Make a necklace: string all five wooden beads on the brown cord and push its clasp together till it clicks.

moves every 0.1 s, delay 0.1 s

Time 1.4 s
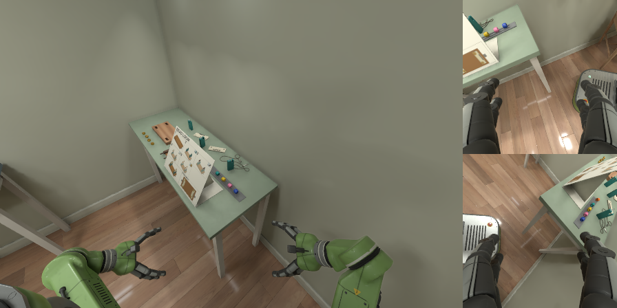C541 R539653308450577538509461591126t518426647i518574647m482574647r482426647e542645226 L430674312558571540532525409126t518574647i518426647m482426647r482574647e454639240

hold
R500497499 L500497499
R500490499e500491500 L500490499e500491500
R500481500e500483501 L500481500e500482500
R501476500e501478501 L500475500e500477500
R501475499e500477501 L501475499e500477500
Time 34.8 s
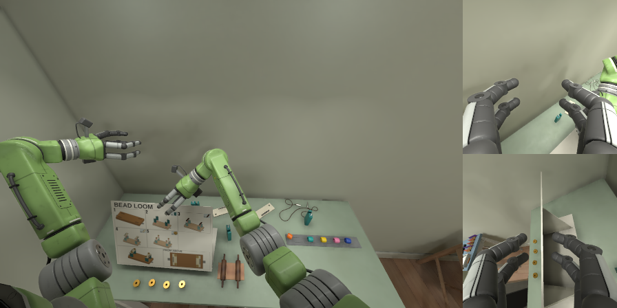C541 R440642343428561468504550587039t518472647i518528647m482528647r482472646e520621295 L409594373556541572579500439069t518543647i518458647m482458647r482542647e418610279

R529475509
R539476507
R547475506500500500500e520498506
R551477506501501501500e523500505
R553480506503503501500e525503502
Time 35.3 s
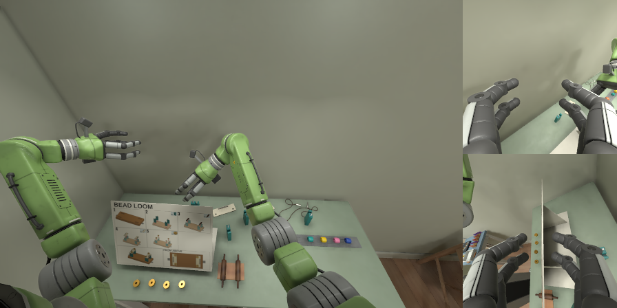C541 R459629348427561469504549587039t518472647i518528647m482528647r482472646e528618299 L409594373556540572579500439069t518543647i518458647m482458647r482542647e417609279

R554485506507506502500
R555491505510509503500
R555493504511511505500
R554494503512512505500
R554496503513512505500
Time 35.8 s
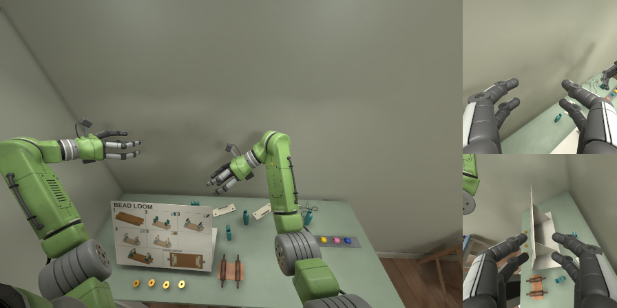C541 R487623352420560490515536592039t518472647i518528647m482528647r482472646e542624293 L409594373556540572579500439069t518543647i518458647m482458647r482542647e417610278

R554496504513512505500
R553496504513513505500
R553496505513513505500
R553496504513512505500
R552497504513512504500
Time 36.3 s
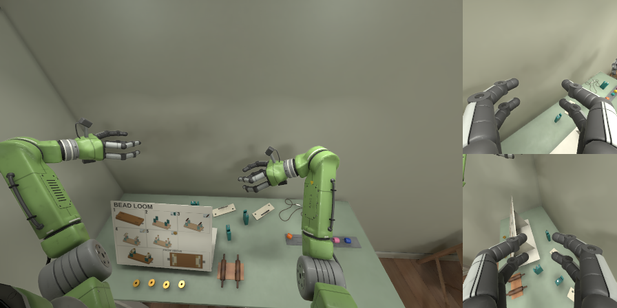C541 R515621356417551523535515592039t518472647i518528647m482528647r482472646e555634281 L408594373556541572579500439069t518543647i518458647m482458647r482542647e417610279

R549497504512512504500
R543497503511511504500
R531498502508508503500
R520499501505505502500e505507495 Le500499501
R510498500503502501500
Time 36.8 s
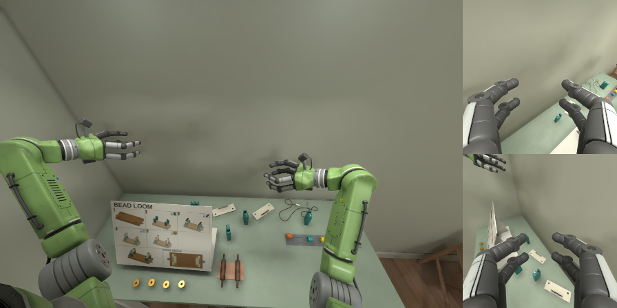C541 R537619359420539547551501586039t518472647i518528647m482528647r482472646e562639272 L408594373556541572579500439069t518543647i518458647m482458647r482542647e417610279

R503499500
hold
hold
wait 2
Rt500497501i500502500m500503500r500497501
Rt500486504i500513503m500514503r500486504
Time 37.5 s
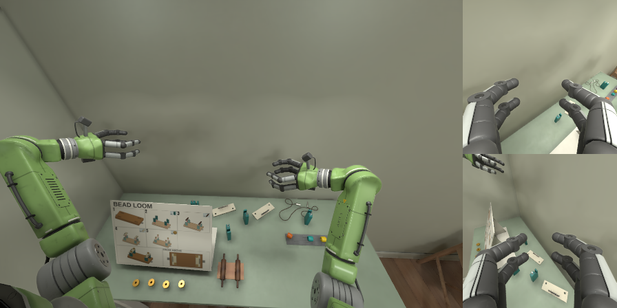C541 R538618359421537548552500585040t518472647i518528647m482528647r482472646e563639271 L408593373556541572579500439069t518543647i518458647m482458647r482542647e417609279

Rt500471504i500530503m500530503r500470504
Rt500464500i500540500m500540500r500461500
Rt500469497i500535497m500534497r500466497
Rt500480496i500521496r500479496
hold
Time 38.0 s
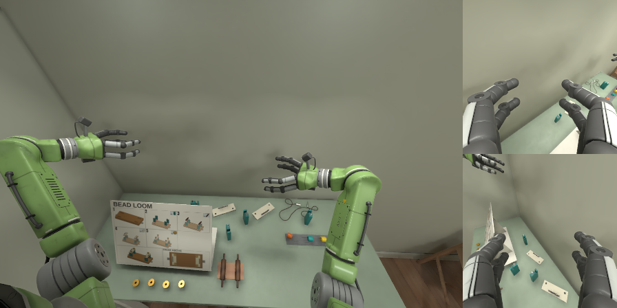C541 R538618359421537548552500585121t518432648i518569648m482569648r482431648e563639271 L408593373556541572579500439069t518543647i518458647m482458647r482542647e417609279

hold
hold
Lt500501500i500499500m500499500r500501500
Lt500505501i500495501m500495501r500505501
Lt500515502i500485502m500485502r500515502
